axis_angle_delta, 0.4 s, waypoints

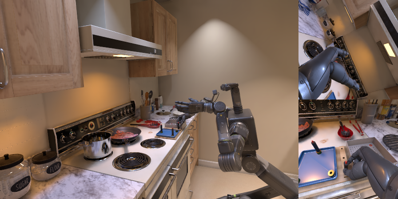R 539 -38 57, 29 50 -82, 87 -50 0, 3, tips 15 34 124, 16 59 125, 7 44 67, -10 40 59, -21 40 54. L 395 373 355, 83 -53 17, -55 -83 11, 96, tips 15 12 123, 21 -106 124, 4 -106 125, -13 -107 122, -28 -104 102. Base. Camera 117 1536 567, 40 -90 -16, -91 -40 -4

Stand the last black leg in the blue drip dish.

right position: 0.0 0.1 2.3; gripper: 0.0; thumb: 0.4 3.4 -1.6; index: 0.7 -3.3 -1.8; middle: 0.0 0.1 -0.3; ring: -0.1 0.2 -0.3; little: 0.0 0.1 -0.2
left position: 0.0 0.0 0.0; rotation: 0.79 -0.61 0.02 0.1
base: 0.0 0.0 0.0
